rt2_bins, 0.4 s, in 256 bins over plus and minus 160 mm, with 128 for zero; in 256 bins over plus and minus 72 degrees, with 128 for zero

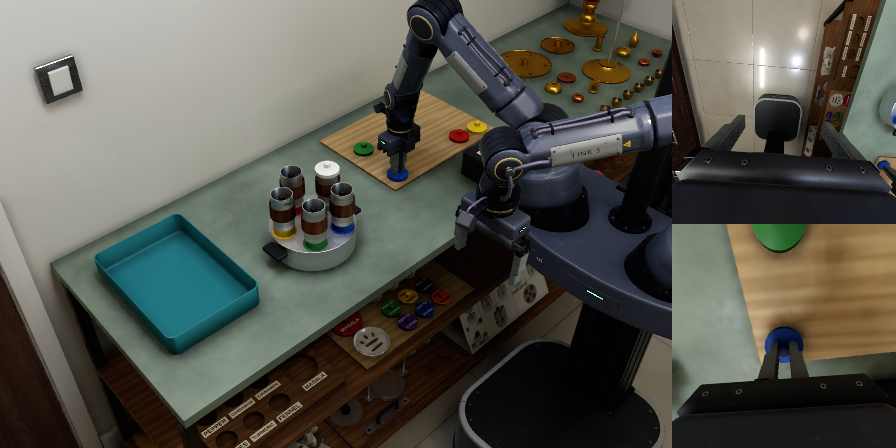R 87 -592 837, 0 0 -100, -100 3 0, 14. L 445 -33 1129, 0 0 -100, 0 -100 0, 110. Base. Camera 1230 483 2011, -49 -57 -66, -75 66 -2

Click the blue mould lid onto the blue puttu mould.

0 148 136 182 128 128 128 255 128 128 128 128 128 128 0 128 128 128
